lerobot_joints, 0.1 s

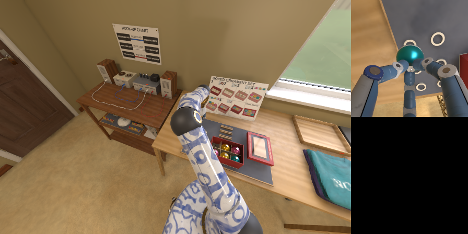R joints -59 55 -58 83 49 66 129, 554 230 129, 4 1 -100, -70 -71 -3, 8, tips 0 -10 147, 12 7 146, -10 6 146. Torso joints 499. Base. Camera 13 179 760, 61 24 -75, 36 -93 0
{"j1.pos": -59.0, "j2.pos": 54.9, "j3.pos": -57.8, "j4.pos": 83.5, "j5.pos": 49.1, "j6.pos": 66.4, "j7.pos": 128.8, "grip.pos": 6, "thumb_x.pos": 0.0, "thumb_y.pos": -10.2, "thumb_z.pos": 146.6, "index_x.pos": 12.3, "index_y.pos": 7.2, "index_z.pos": 146.3, "middle_x.pos": -9.9, "middle_y.pos": 6.1, "middle_z.pos": 146.2, "t1.pos": 498.7, "forward.pos": 0.0, "left.pos": 0.0, "turn_left.pos": 0.0}

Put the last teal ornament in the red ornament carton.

{"j1.pos": -60.4, "j2.pos": 49.7, "j3.pos": -60.5, "j4.pos": 86.7, "j5.pos": 45.7, "j6.pos": 68.4, "j7.pos": 127.6, "grip.pos": 0, "thumb_x.pos": 0.0, "thumb_y.pos": -1.2, "thumb_z.pos": 141.6, "index_x.pos": 1.3, "index_y.pos": 0.2, "index_z.pos": 139.3, "middle_x.pos": 1.1, "middle_y.pos": 0.0, "middle_z.pos": 139.2, "t1.pos": 498.6, "forward.pos": 0.1, "left.pos": 0.2, "turn_left.pos": 0.0}
